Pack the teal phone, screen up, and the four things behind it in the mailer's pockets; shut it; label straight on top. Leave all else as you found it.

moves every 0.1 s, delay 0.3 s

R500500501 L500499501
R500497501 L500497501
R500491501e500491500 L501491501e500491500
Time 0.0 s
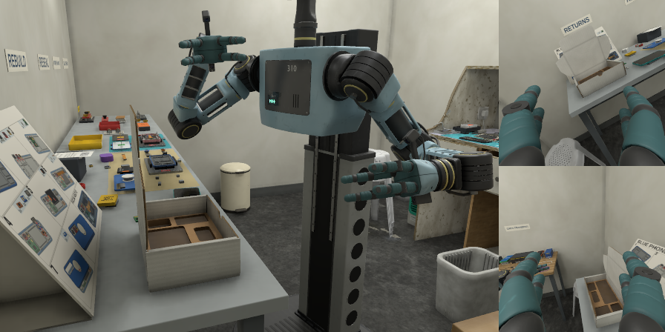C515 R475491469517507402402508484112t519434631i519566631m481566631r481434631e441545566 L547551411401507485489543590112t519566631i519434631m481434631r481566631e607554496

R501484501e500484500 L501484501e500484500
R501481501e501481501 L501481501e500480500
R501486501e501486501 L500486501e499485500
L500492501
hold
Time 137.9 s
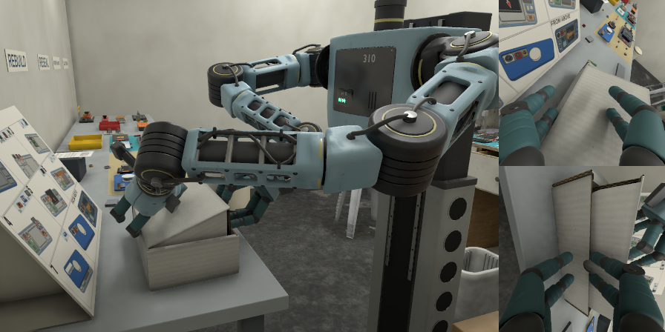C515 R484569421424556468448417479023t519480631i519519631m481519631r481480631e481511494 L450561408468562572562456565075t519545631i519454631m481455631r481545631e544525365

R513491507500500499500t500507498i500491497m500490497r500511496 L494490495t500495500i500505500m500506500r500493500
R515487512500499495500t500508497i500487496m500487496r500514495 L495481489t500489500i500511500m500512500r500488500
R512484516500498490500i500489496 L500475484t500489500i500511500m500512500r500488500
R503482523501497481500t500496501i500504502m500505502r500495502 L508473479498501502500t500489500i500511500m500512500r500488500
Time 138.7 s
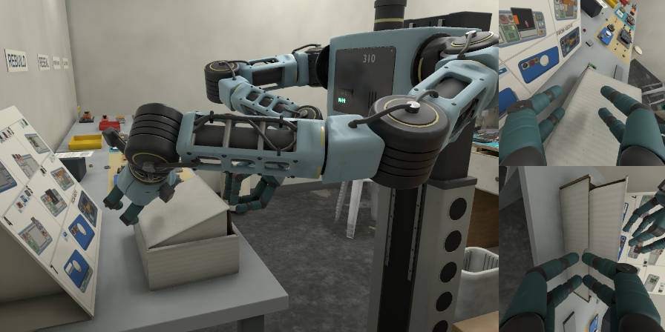C515 R487563428435568467436427476010t519485630i519512629m481513630r481489629e478508504 L450554401468562571563458565047t519530632i519468631m481469631r481530631e545521362

R484471538500492456500 L547491457481516510500t500494500i500506500m500506500r500494500e535488471
R484472535499493459500 L550493455480518511500t500498500m500502500r500498500e539488472
R484475532499494463500 L550494455480518510500t500494498i500505498m500505498r500494498e541485474
R481484527499495470500 L547496462482517508500t500499500i500502500m500501500r500499500e538487479
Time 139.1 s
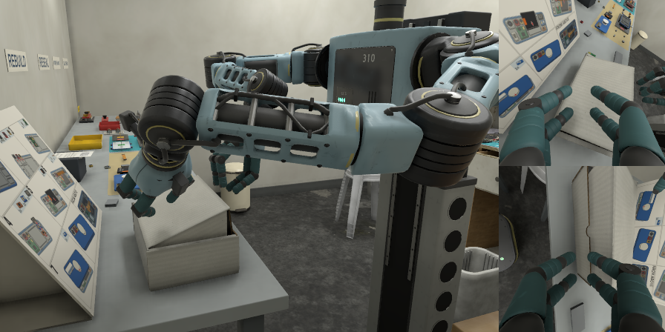C515 R483557439472590467413462468015t519484631i519516631m481516631r481484631e477502531 L461549389470570565573473562022t519519632i519481632m481482631r481518631e554518354

R478494524499496477500 L542498472483514506500t500499500i500502500m500502500r500499500e533491484
R473506520499497485500 L538502486485512504500e528494488
R471516517 L535505499486510501500
R475523512 L536510515486509498500
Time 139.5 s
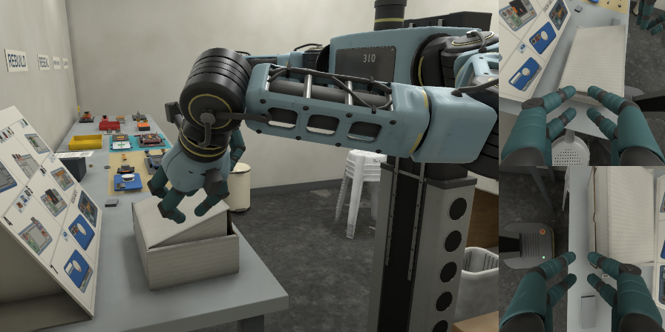C515 R478551448507594466407493463015t519484631i519516631m481516631r481484631e481502543 L475548376473579555585493552016t519516631i519484631m481484631r481516631e566514347

R483526506500500499500 L537514527486508496500
R492527501 L536517534487507495500
R498524498 L532518534488506495500
R501517498 L523520528491504495500
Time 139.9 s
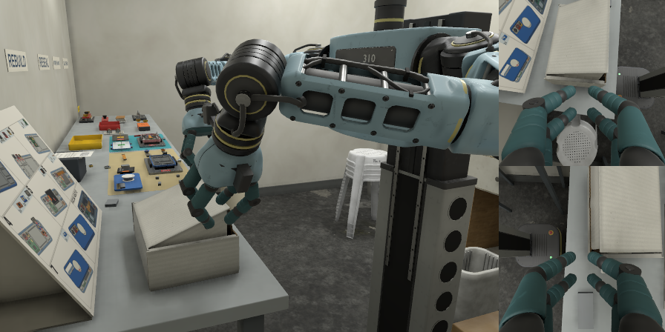C515 R470558452515593465408500462015t519484631i519516631m481516631r481484631e482505546 L488552380479588543590501543016t519516631i519484631m481484631r481516631e574513344

R501509499 L515523522494503496500
R501504499 L507524515
L503522510
R501500500 L501516506
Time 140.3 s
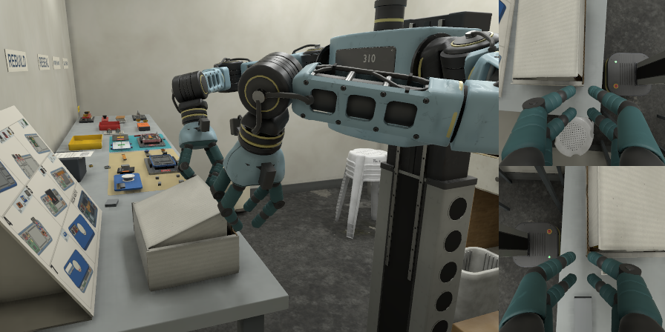C515 R470563452514593465408500462015t519484631i519516631m481516631r481484631e482507545 L494557387484592535592501539016t519516631i519484631m481484631r481516631e575514344

hold
hold
hold
hold
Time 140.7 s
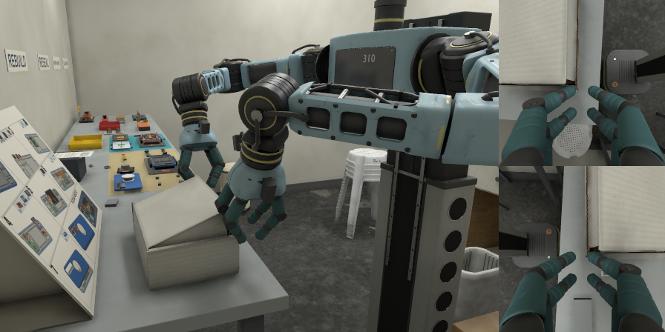C515 R470564451514593465408500462015t519484631i519516631m481516631r481484631e482508544 L495563390486593534592500538016t519516631i519484631m481484631r481516631e575516344

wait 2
R501502500 L500501502
R500504499 L499504503
R500507499 L499507503
R500509499 L499509502
R501510500 L500510501
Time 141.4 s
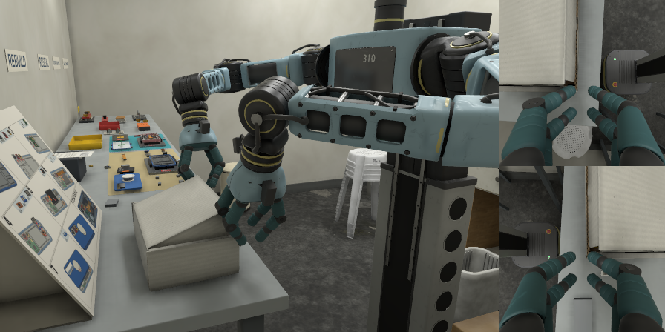C515 R470564451514593465408500462015t519484631i519516631m481516631r481484631e482508544 L495564390486593534592500538016t519516631i519484631m481484631r481516631e574516345

R501511501 L500511501
R501512502 L501511500
R501514503i500501501 L502513500
R500514503 L501513500
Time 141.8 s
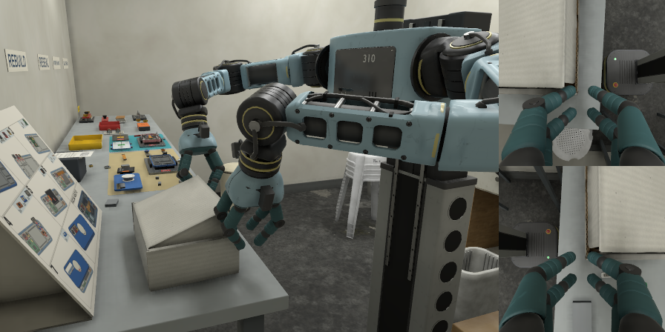C515 R469566451514593465408499462015t519484631i519515630m481516631r481484631e481509544 L494566390485593535592500538016t519516631i519485631m481484631r481516631e574517345

R500514503 L501513499
Ri500501503 Li500499502
R501512503i500502504 L502511499i500499503
R501504503e498495497 L502502499i500498503
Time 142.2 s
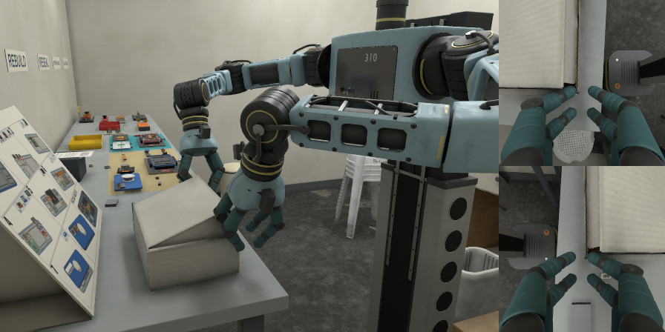C515 R469567451513592463408497462015t519484631i519515629m481516631r481484631e482509544 L494567390483592535592502538015t519516631i519485629m481484631r481516631e574517345

R500493503t500506500i500501503m500496500r500505500e498492498 L502491499t500495500i500500503m500505500r500495500
R500477503i500499502 L502476499i500501502
R500462502t500506500i500497501m500496500r500505500 L501461500t500495500i500503501m500505500r500495500e494484498
R501455497501500498500t500506500i500495500m500496500r500505500 L498454504501500498500t500495500i500506500m500505500r500495500
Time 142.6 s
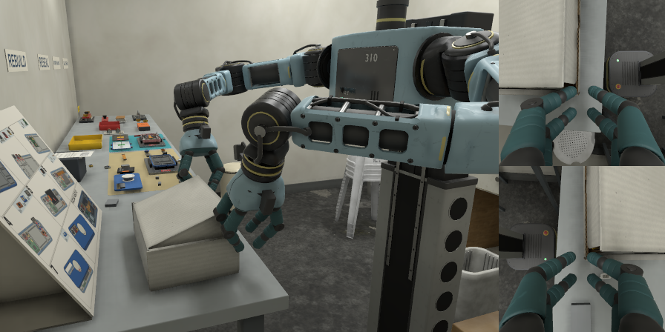C515 R469566451513592463408497462015t519484631i519515630m481516631r481484631e482508545 L494566390483592535592502538016t519516631i519484630m481484631r481516631e575517345

R501459491500500496500t500506500i500494500m500496500r500505500 L495458508503500498500t500495500i500506500m500505500r500495500
R498469480499500493500i500494500m500496500r500505500 L485469514506500496500t500495500i500506500m500505500r500495500
R495478468498501489500i500494500m500496501r500505500 L474478519509500494500t500495500i500506500m500505500r500495500
R493484457497501486500i500494500m500496501 L464485525512499492500t500499499i500502499m500502499r500498499
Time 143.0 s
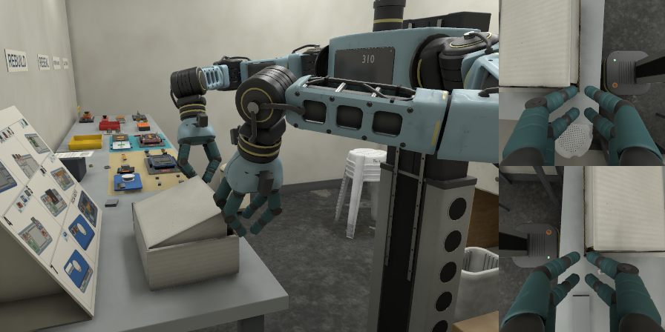C515 R469556451515593465408500462004t519492632i519512631m481511631r481490631e481504544 L494556390486593535592500538005t519509631i519488631m481490631r481510631e572513344

R493488451496501484500t500503499i500496499m500498499r500503499 L460488530514499491500t500495498i500508497m500507497r500493497
R495494457497501486500t500504498i500494497m500495497r500505497 L466493528512499492500i500507497r500493497
R497500467497501490500i500495498m500496498r500505498 L475499523509499495500
R500508480t500504498i500494497m500495498r500505498 L487508515m500506498r500494498
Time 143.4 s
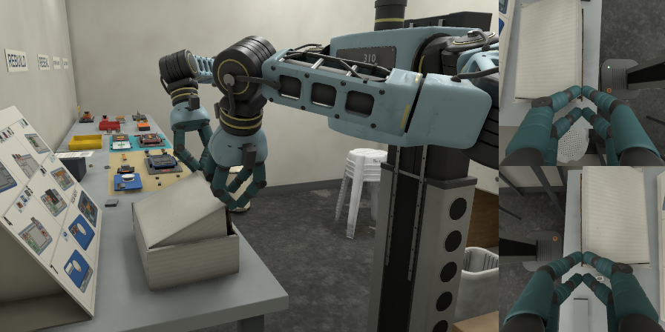C515 R467549441525590463408510462000t519494632i519508632m481508632r481494632e477504532 L486549396492589544592490538000t519506631i519492632m481493631r481507631e560514349

R502514490498501499500t500504498m500495498r500506498 L495515509502500501500
R504516497498500502500 L501517505500500502500
R505516500498500503500e501505504 L503515503499500503500
R504513501498500503500r500505498e501502506 L503512503499500503500t500497499i500505498
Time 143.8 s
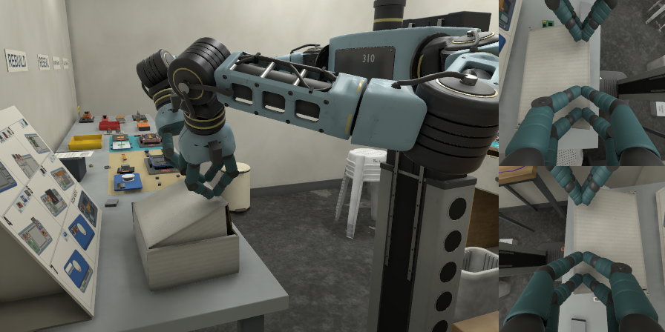C515 R466549431535585461409520463000t519495631i519508632m481507631r481495631e476506523 L478549403497585552591480537000t519505631i519493631m481494631r481506631e553515354

R504510501498500503500 L503509502499500503500m500505498r500495498
R502510501m500495498r500503499 L502509501r500496498
Rt500503498i500495497 Lm500506497
Lm500506497
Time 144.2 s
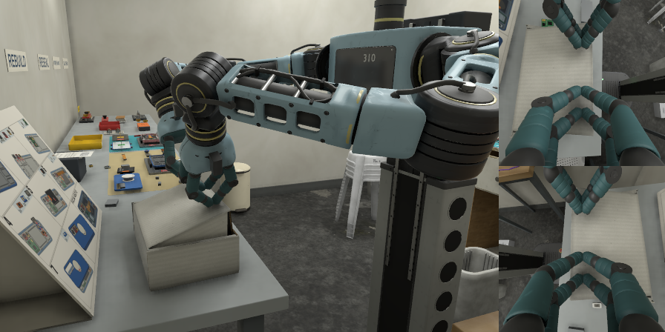C515 R468552430532585459409516462000t519495631i519508631m481508631r481496630e477507524 L478552404494585552591483537000t519505631i519493631m481493632r481505630e554517354

Rm500495498 Lt500497498r500498499
Ri500495498r500501500 L500508500500500500500
Rt500502499 Lt500498499m500505498r500498500
R500508500 L500506500t500498499i500504498
R500501501i500496498m500496498r500501500 L501500500r500498500
R500494501 L501493499m500504498
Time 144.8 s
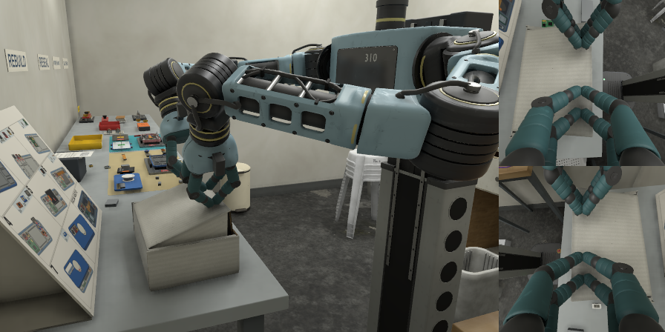C515 R468553430531586459409515462000t519495631i519508631m481508631r481496629e477507525 L478553404493586551592485537000t519505631i519493631m481493631r481505629e554517354

R501488504500500501500t500499500i500499499m500500499r500497501 L503487498499500500500t500501500i500500499m500500499r500502501
R502485509501500502500t500492500i500506500m500506500r500491501 L507484495498500501500t500508500i500494500m500493500r500508502
R504487519501500505500t500488500i500510500m500510500r500487501 L516486489496500503500t500512500i500490500m500489500r500512501e514490489
R505493530502500507500 L524493483494500504500
R504500541504499510500m500505501r500493501 L531500473491500505500
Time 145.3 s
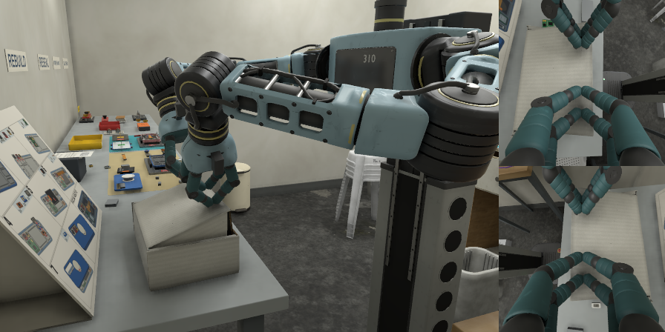C515 R467551430531586459409515462000t519494631i519508631m481509631r481494630e477506526 L478551404493586551591485538000t519506631i519492631m481492631r481507630e555516353

R503504549505499511500i500502500 L536504467489501505500t500501500i500498500m500498500r500502500
R503507547505499511500r500499500 L534507469489501504500
R503510540504499509500m500499500 L530509474490501504500m500501500
R503514527503499506500t500501500r500501500 L521514483
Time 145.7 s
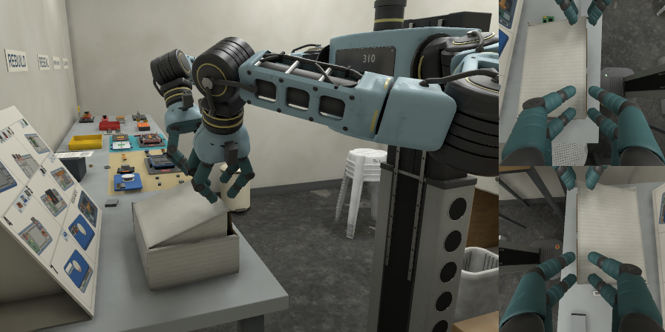C515 R468549440524589461408508462018t519483631i519517631m481518631r481483631e478504536 L485549398489589545592492538018t519517631i519483631m481482631r481517631e564513347

R502520517502500504500i500499500 L514520490496500501500
R502524507 L507524496498500500500t500499500i500501500m500501500r500499500
R502526502e500505499 L503526501
R503525499 L501525503
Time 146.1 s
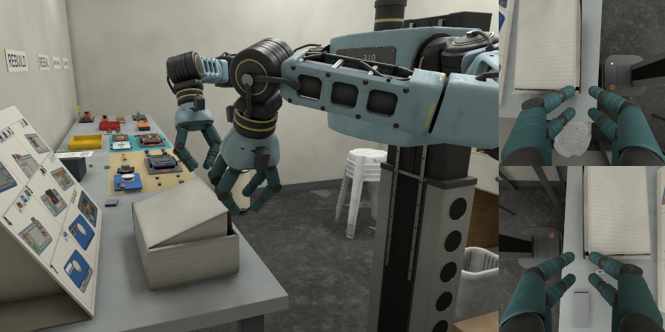C515 R469552451515592465408501462018t519483631i519517631m481517632r481483631e481504545 L494552390486592536592499538018t519517631i519483631m481483631r481517631e573513344

R503522498 L500523504
R502515498 L500516503
R502509499
hold
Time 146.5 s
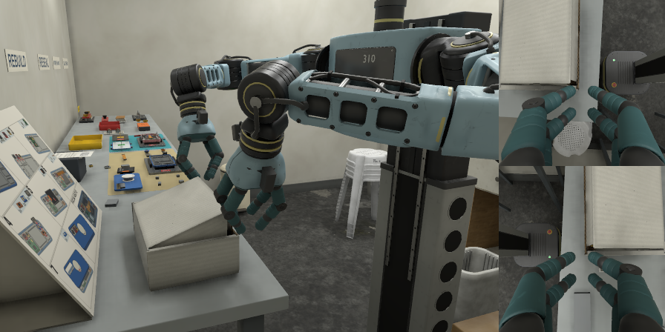C515 R469560452514593465407500462016t519484631i519516631m481517631r481484631e482506545 L495560389486593535592499538016t519516631i519484631m481484631r481516631e574515344

hold
hold
hold
hold
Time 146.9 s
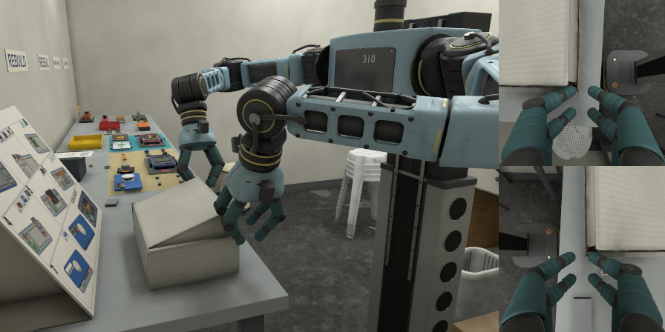C515 R469564451514593465407500462016t519484631i519516631m481517631r481484631e481507544 L494563390486593535592500538016t519516631i519484631m481484631r481516631e574516345

R500499502 L504497493
R500499504 L505496486
R499499505 L501496481
R500500505 L492499481e497496500
R500500504 L475504479
L461509479
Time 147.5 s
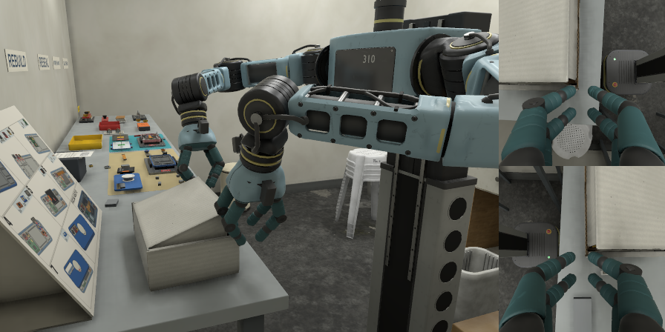C515 R469563452514593465407500462016t519484631i519516631m481517631r481484631e482507545 L495563387486593535592500538016t519516631i519484631m481484631r481516631e576516344

L456512480
R500500501 L459514483499501501500
L470518489
L481523495
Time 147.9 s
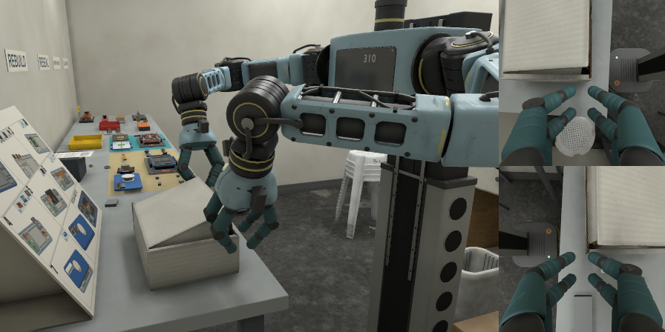C515 R469564453514593465407500462016t519484631i519516631m481517631r481484631e482507546 L488564381486593535592499538016t519516631i519484631m481484631r481516631e569516346

L489524501
L494522505
L496515507
L498508507
